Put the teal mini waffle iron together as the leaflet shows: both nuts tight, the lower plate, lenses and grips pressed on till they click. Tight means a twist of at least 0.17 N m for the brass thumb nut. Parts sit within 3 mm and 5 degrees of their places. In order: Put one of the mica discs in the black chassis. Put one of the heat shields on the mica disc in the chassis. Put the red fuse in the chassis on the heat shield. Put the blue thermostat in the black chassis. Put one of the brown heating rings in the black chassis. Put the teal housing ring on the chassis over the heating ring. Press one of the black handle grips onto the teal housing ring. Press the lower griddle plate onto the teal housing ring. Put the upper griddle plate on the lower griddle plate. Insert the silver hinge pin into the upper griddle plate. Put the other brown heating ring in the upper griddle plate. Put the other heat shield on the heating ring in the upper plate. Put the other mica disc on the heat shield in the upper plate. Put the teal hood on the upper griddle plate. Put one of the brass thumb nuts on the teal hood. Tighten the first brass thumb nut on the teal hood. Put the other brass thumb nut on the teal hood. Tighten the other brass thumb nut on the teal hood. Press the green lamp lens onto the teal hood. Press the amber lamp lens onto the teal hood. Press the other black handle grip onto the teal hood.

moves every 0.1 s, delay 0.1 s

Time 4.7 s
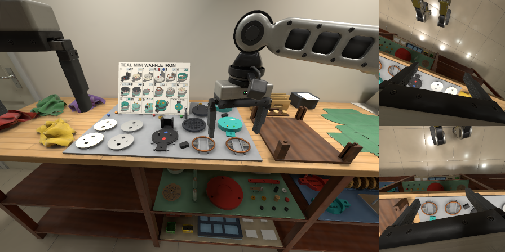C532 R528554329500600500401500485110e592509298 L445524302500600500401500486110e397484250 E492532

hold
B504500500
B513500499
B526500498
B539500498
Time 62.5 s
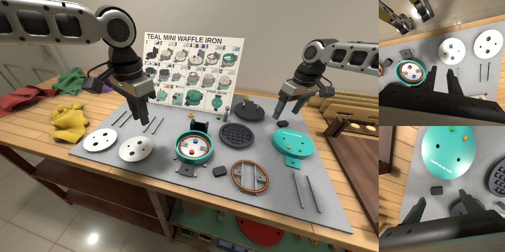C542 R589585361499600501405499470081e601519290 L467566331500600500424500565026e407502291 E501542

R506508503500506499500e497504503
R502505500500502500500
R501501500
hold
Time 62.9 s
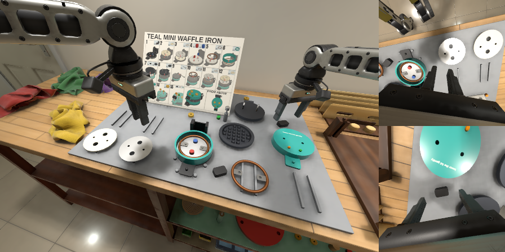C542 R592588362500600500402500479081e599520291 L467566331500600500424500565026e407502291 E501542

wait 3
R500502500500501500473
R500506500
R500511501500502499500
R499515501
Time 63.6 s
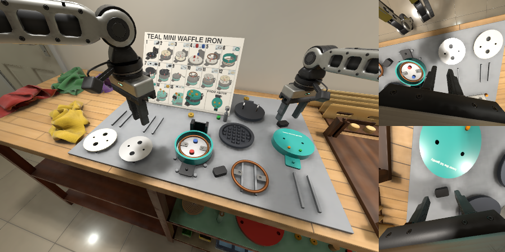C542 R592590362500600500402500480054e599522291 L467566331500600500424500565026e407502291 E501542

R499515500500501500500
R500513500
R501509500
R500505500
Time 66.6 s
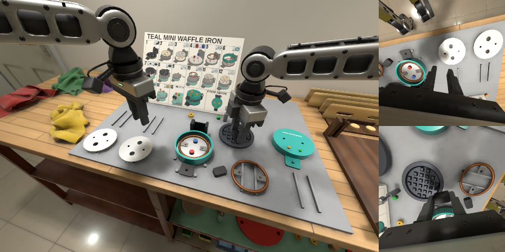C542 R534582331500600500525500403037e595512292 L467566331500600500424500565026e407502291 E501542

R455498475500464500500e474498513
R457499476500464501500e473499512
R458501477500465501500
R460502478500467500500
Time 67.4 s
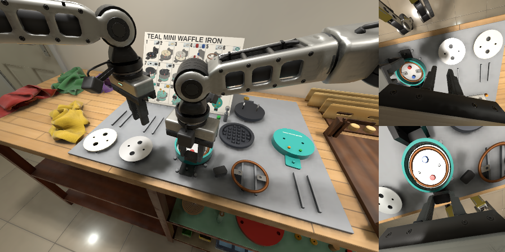C542 R499583312500600500595500468037e569513303 L467566331500600500424500565026e407502291 E501542

R494505497500495500500
hold
hold
R500500500
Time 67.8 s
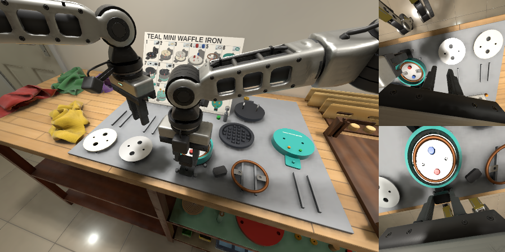C542 R498585311500600500596500472037e568514303 L467566331500600500424500565026e407502291 E501542

Re500495499
hold
hold
hold
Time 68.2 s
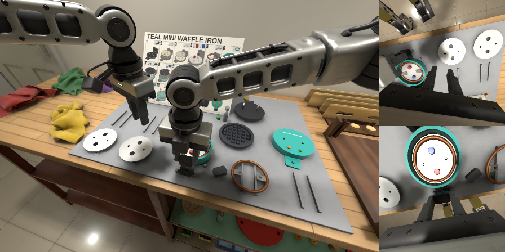C542 R498585311500600500596500472037e568513303 L467566331500600500424500565026e407502291 E501542

hold
hold
R500501500
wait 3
R500505500
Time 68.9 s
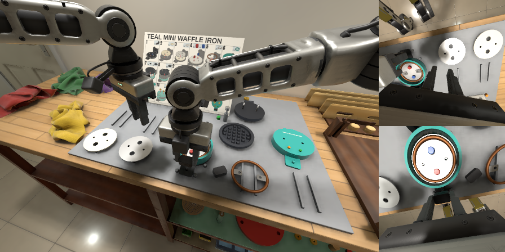C542 R498585311500600500596500472037e568513303 L467566331500600500424500565026e407502291 E501542

R501510500500499500500
R501514500
R500515500
R500514500
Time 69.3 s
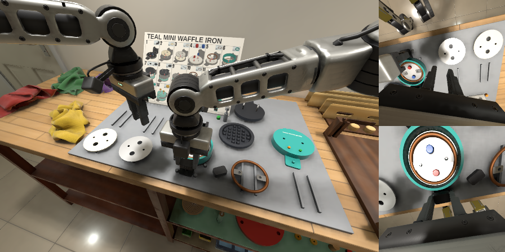C542 R498590311500600500596500473037e567516304 L467566331500600500424500565026e407502291 E501542

R500511500
R500507500
R500505500
hold
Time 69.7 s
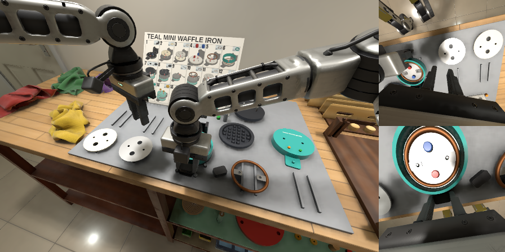C542 R498594311500600500596500473037e567518304 L467566331500600500424500565026e407502291 E501542

hold
R500505500
R500509500
R500511500
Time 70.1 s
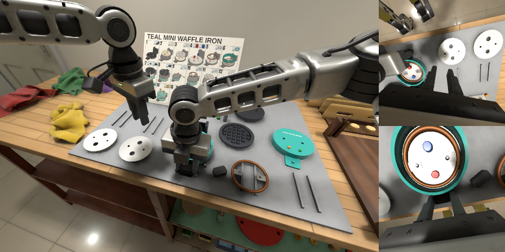C542 R498595311500600500596500473037e567519304 L467566331500600500424500565026e407502292 E501542

R501511500
R501513500
R501514500 L500501501
R501510501
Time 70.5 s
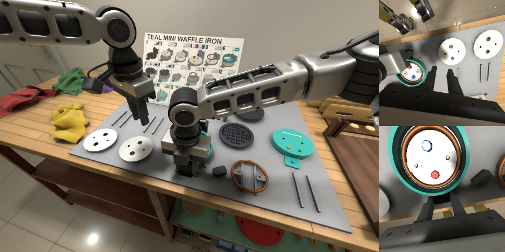C542 R498595311500600501596500473037e566519305 L467566331500600500424500565026e407502292 E501542

R501506501
R501501501499499500500
R501497501
R501497500
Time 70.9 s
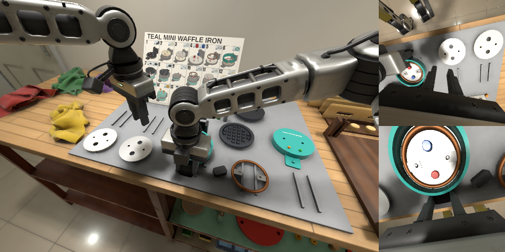C542 R498595310500600500596500473037e567519304 L467566330500600500424500565026e407502291 E501542

R500497500
hold
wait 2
R500500500500500500500
hold
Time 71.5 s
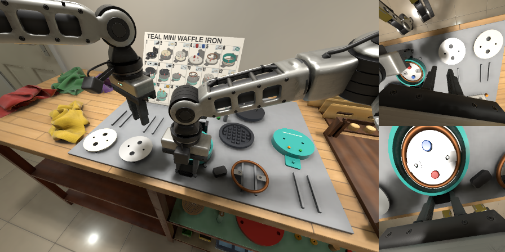C542 R498594310500600499596500474037e567519304 L467566331500600500424500565026e407502291 E501542

hold
hold
R500500500500500500500
hold
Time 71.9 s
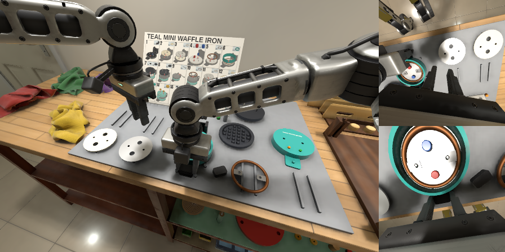C542 R498595310499600498596500473037e567519304 L467566331500600500424500565026e407502291 E501542

hold
hold
hold
R500500500501500500513 L500500500500500500474
hold
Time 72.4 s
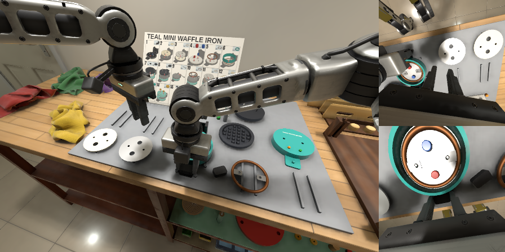C542 R498595310499600498596500473038e567519304 L467566331500600500424500565026e407502291 E501542

hold
hold
R500497500
R500492501501500499500
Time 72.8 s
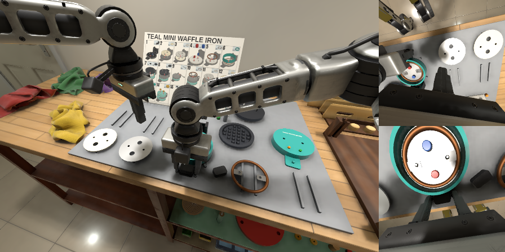C542 R498594310499600498596501473050e567519304 L467566331500600500424500565000e407502291 E501542

R502486502502500499500
R504481502
R512478506
R523478511
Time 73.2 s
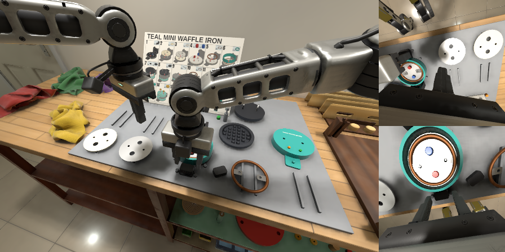C542 R499588311500600500596500474050e569516303 L467566331500600500424500565000e407502291 E501542

R536482518500499500500 L502500500501502500500
R547488524e539495486 L505500501501506500500
R554494527500499500500e541498483 L509499503503513500500
R558497529500498499500e540501481 L514499504505520500500
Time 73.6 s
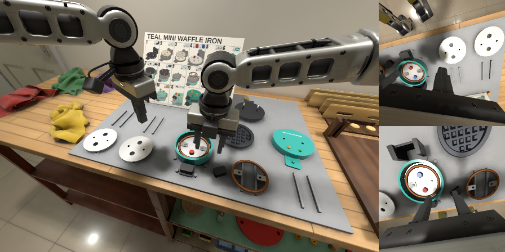C542 R519581321499600500597501475050e586513297 L469566331500600502431499572000e408502292 E501542

R559499529 L520500505506527500500
R558501528 L524499506507532501500
R555505527500499500500 L526499507509535502500e514500508
R551507525501498500500 L527500507510536502500e515499507
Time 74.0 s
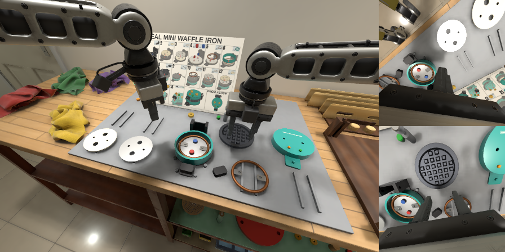C542 R541581332500600500597500476050e598515291 L477565333502599511463491593000e411502294 E501542

R544509521 L526501507509536504500e516499507
R535510517 L526501507509536505500e517501508
R523509512500499499500 L527502507510536506500e517500507
R512508507 L527503507511536507500
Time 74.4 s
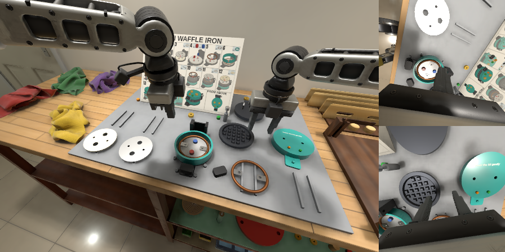C542 R559585341500600501598500478050e605519286 L490566337505597524524475594000e420502298 E501542

R505506503 L526503507511535508500
L526503507511535510500
L527503506511534511500
L527504506511534511500e522498504
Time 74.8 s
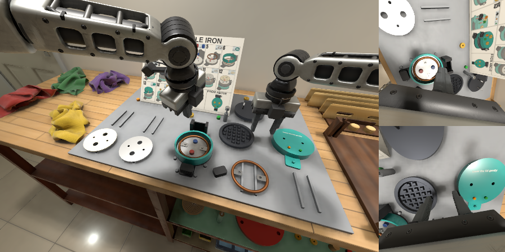C542 R561587342500600501598500479050e605520286 L502567339507593537571469564000e429503301 E501542

L526505507511534512500
L526505507512533514500
L526506507512532515500
L525507507512531515500
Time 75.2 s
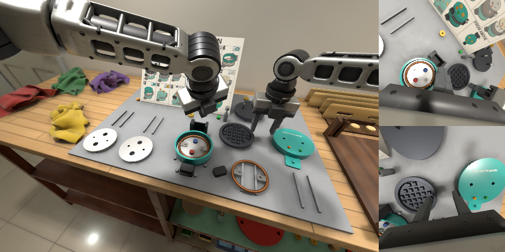C542 R561586342501600501598500479050e605520286 L513569342510587548597480516000e439503303 E501542

L523510507511527514500e523501501
L519513506509521512500e522502501
L514517507506515508500e517506502
L508521507503509505500
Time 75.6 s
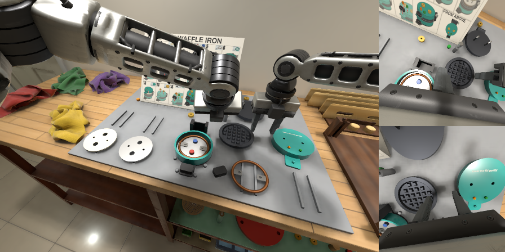C542 R561587342500600501598500479050e605520286 L521575345512583555598498482000e448505303 E501542

L504523507502504502500
L503521506
L502517504500500500500
L500511503
